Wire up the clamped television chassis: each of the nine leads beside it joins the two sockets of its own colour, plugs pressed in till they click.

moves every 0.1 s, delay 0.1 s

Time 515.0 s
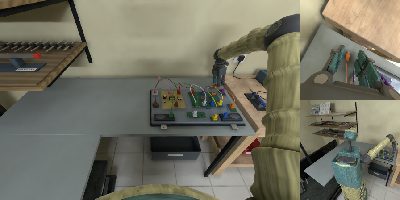C543 R635649461529595505522499402040e605533354 E488542

R502503502
R501504501500499500487
R501505500
R501505500
R502505500
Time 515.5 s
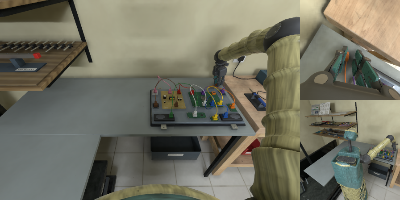C543 R637651462529596506526499403024e607535355 E488542

R502505500
R501505501
R499499500
hold
hold
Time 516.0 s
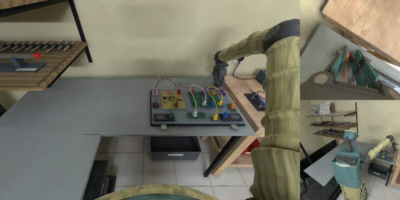C543 R637652462529596506526499403024e607536355 E488542

hold
hold
hold
hold
R500500500501499500476
hold
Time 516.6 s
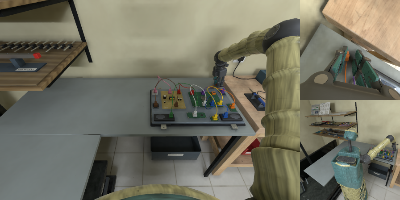C543 R637652462529596506526499403024e607536355 E488542

R500500500500500500500
hold
hold
hold
R498491505500504499500
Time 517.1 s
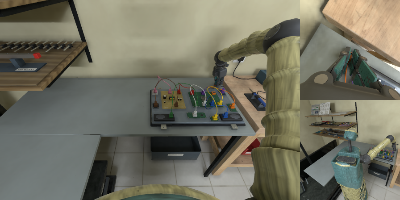C543 R637653462528596507526499403009e607536355 E488542

R496484511500508499500
R493488517500511500500
R493499519500512500500
R495509514500509499500
R497514507500505499500
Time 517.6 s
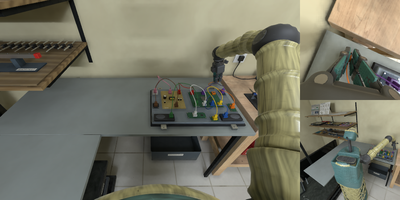C543 R635648468529596502511498401009e601542360 E488542

R499509501501502500500
R499501499501500500531
hold
R499500500500500500500
hold
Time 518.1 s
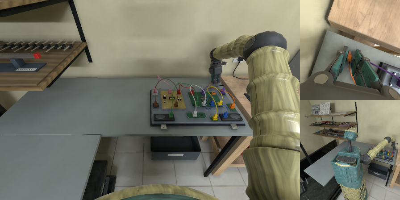C543 R634652470530595501507499400032e599546362 E488542

hold
hold
hold
hold
hold
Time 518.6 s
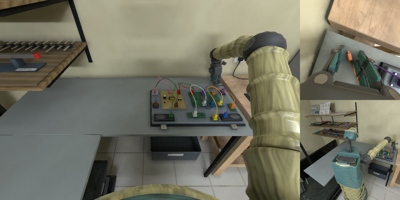C543 R634653470530595501507499400040e599546362 E488542

hold
hold
hold
hold
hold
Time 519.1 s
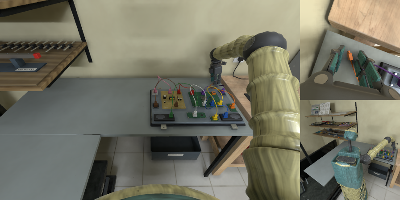C543 R634653470530595501507499400040e599546362 E488542

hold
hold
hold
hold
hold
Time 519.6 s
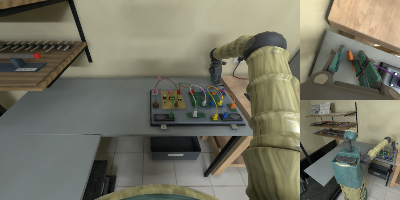C543 R634653470530595501507499400040e598546362 E488542

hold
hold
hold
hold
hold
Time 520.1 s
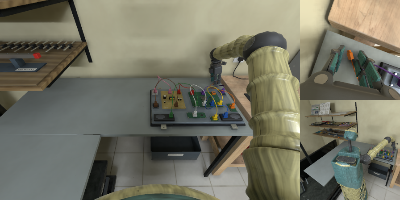C543 R634653470530595501507499400040e598546362 E488542

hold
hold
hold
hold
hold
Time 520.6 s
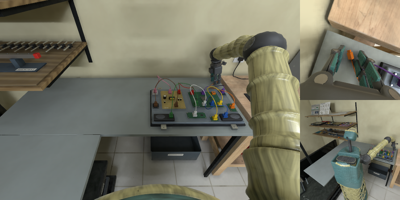C543 R634653470530595501507499400040e598546362 E488542

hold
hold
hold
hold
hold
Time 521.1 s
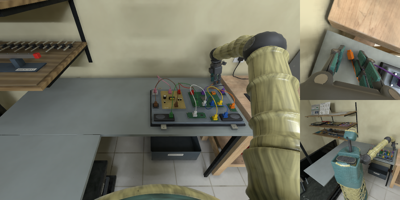C543 R634653470530595501507499400040e598546362 E488542

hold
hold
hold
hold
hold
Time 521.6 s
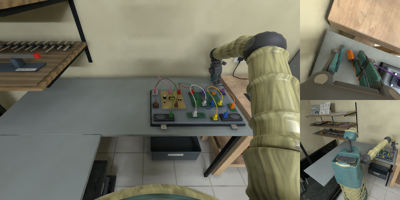C543 R634653470530595501507499400040e598546362 E488542

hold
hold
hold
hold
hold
